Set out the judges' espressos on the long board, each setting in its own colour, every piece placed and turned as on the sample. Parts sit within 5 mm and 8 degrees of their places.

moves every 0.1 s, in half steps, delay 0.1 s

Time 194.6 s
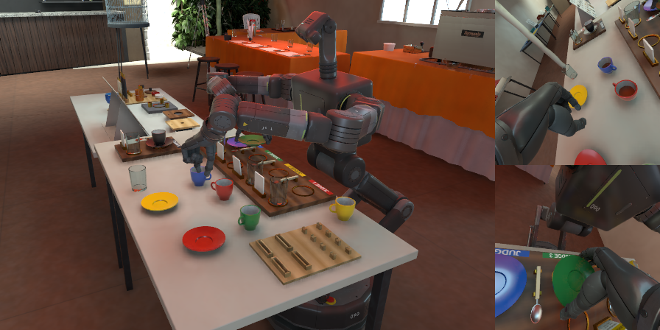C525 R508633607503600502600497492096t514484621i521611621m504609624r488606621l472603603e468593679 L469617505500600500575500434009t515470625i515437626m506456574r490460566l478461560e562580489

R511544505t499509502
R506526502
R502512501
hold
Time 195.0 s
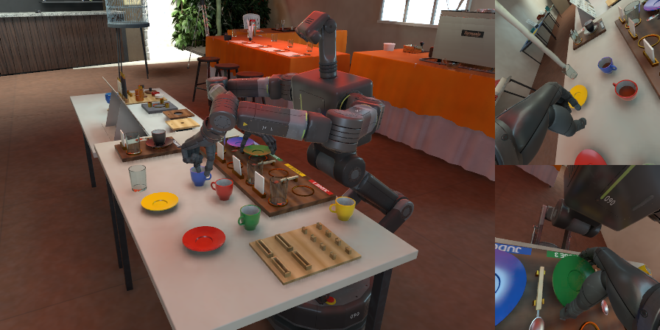C525 R511643608504600502600496496096t515484621i521611621m504609624r488606621l472603603e468598679 L469618505500600500575500434009t515470625i515437626m506456574r490460566l478461560e562580489

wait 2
R501498503
R503500503503500499500
R504504502504500500500
R502508501
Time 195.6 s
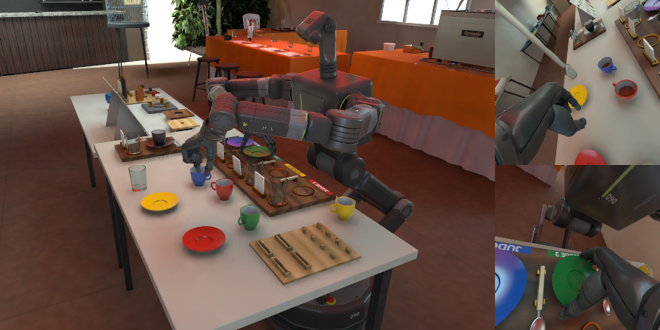C525 R511643608504600502600496496096t515484621i521611621m504609624r488606621l472603603e468598679 L469618505500600500575500434009t515470625i515437626m506456574r490460566l478461560e562580489

R502510501
R502508501
R502506501
R501506503m499492501r501494502
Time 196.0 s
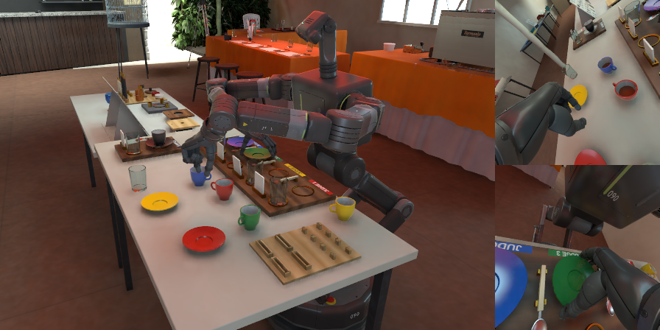C525 R512646608504600504600496496096t515484621i521611621m504609624r488606621l472603603e468599678 L469618505500600500575500434009t515470625i515437626m506456574r490460566l478461560e562580489

hold
hold
hold
Rt499504501i500496501m500496501r500497501
R500496500t499500500i501500500m501500500r500500499
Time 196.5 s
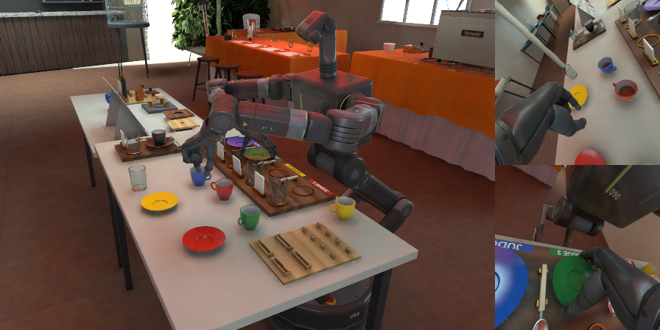C525 R512647608504600504600496496096t515484621i521611621m503609624r488606622l472603603e468600678 L469617505500600500575500434009t515470625i515437626m506456574r490460566l478461560e562580489

Rt500499499i500501499m500501499r500501500l500501499
R502496501t500498499i500502499m500502499r500502500l500502499
R502488501t500498499i500502499m500502499r500502500l500503498
R502476501t499497498i500503498m500503498r500503499l500504498
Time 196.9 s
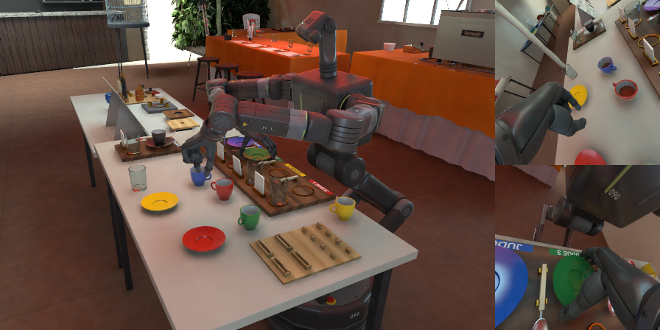C525 R511647608504600504600496496096t516482620i521613620m504611624r487608621l472604602e468600678 L469618505500600500575500434009t515470625i515437626m506456574r490460566l478461560e562580489

R496458498500504500500t499494496i500507494m500509493r501508495l500509493
R490440494500510500500t499494496i500505496m500508494r501507495l500509493
R472434484500522500500t497496497m500505496r500508494l500507494e499464508
R456436475499536502500t500498498r500505496l500503498e501462513
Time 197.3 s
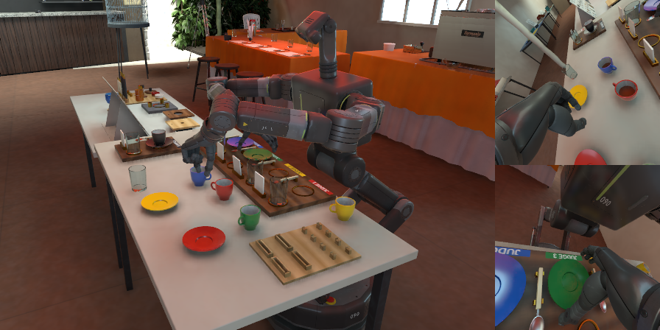C525 R511640608504600504600496494096t515477618i522617617m504617619r488613618l472611597e468596678 L469618505500600500575500434009t515470625i515437626m506456574r490460566l478461560e562580489

R442448467499550502500e504470517
R434458462499556502500t502500500l500501500e505478519
R428468459499560502500r500501500e505482515
R426476459499560502500e504486512
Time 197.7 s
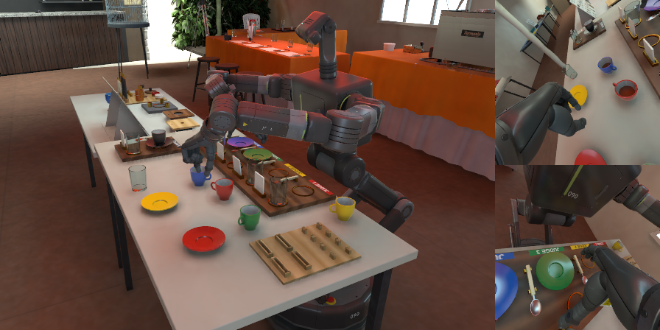C525 R499627600505600502592496461096t515475615i522619615m504620617r488619613l472616594e469590682 L469617505500600500575500434009t515470625i515437626m506456574r490460566l478461560e562580489

R426484459499560502500e502488505
R424486458499558502500e501488503
R425490456499558502500e499488493
R425492456498560504500e499486493
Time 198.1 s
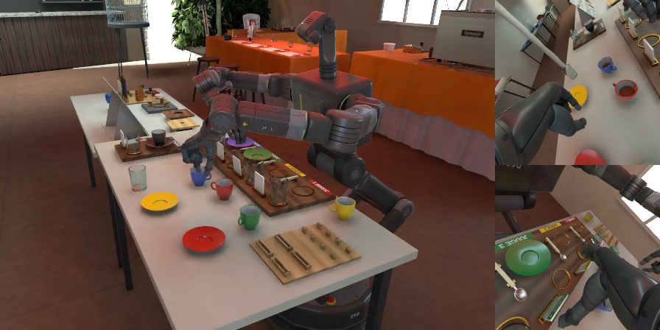C525 R482623591505600500566497425096t515475616i522619616m504620617r488620614l472615594e469587683 L469617505500600500575500434009t515470625i515437626m506456574r490460566l478461560e562580489

R427496457500558504500e497486486
R425496456501560503500e496484479
R426500454501560503500e495482474
R425502456500560504500e494482467
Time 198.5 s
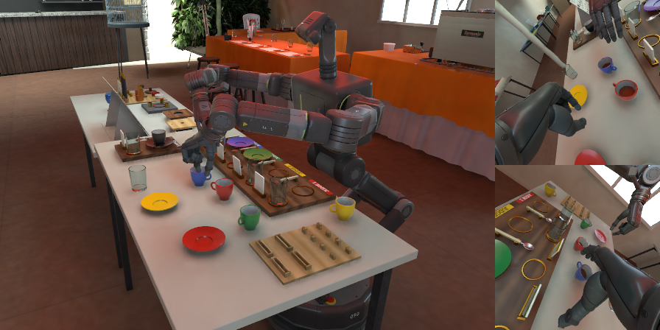C525 R468623583503600499533498406096t515475616i522619616m504620617r488620614l472615594e469583680 L469617505500600500575500434009t515470625i515437626m506456574r490460566l478461560e562580489

R426502454500558504500e495480465
R426502454499558502500e494480456
R425500456501560503500
R425502456501560503500
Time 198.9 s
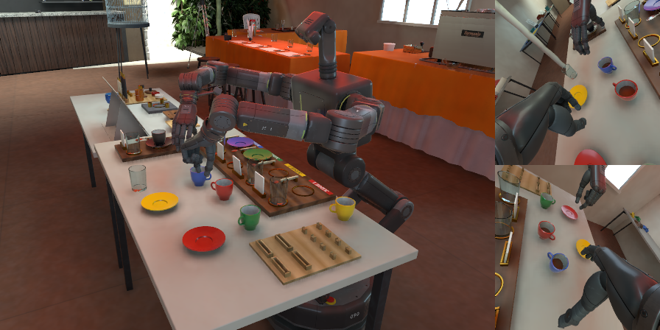C525 R449623572502600498485499401096t515475616i522619616m504620617r488620614l472615594e468579673 L469618505500600500575500434009t515470625i515437626m506456574r490460566l478461560e562580488

R428504455501558503500
R426506454501558503500
R426506454503560503500e505484414
R425508456503558503500e509488404
